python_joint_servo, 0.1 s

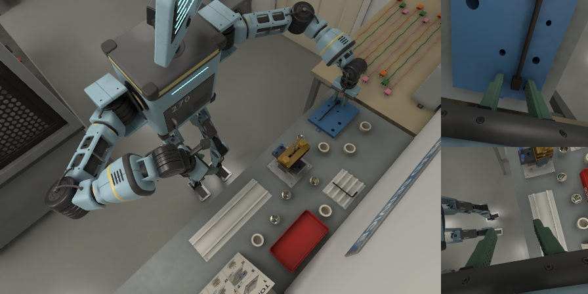R joints 115 58 -79 121 -64 76 -25, 385 -158 303, 0 50 -86, 100 -1 0, 60. L joints 99 67 -103 71 -86 70 -87, 479 559 33, 0 0 -100, -100 0 0, 36. Torso joints 479. Base. Camera 726 -322 1086, -40 27 -88, 68 72 -9
right.servo_j([2.008, 1.014, -1.380, 2.112, -1.115, 1.320, -0.434])
right.gripper.move(0.060)
left.servo_j([1.724, 1.175, -1.797, 1.242, -1.500, 1.223, -1.510])
left.gripper.move(0.036)
torso.move(0.479)
base.move(0.000, 0.000, 0.000)

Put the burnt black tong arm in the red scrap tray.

left.servo_j([1.719, 1.174, -1.798, 1.241, -1.501, 1.217, -1.509])
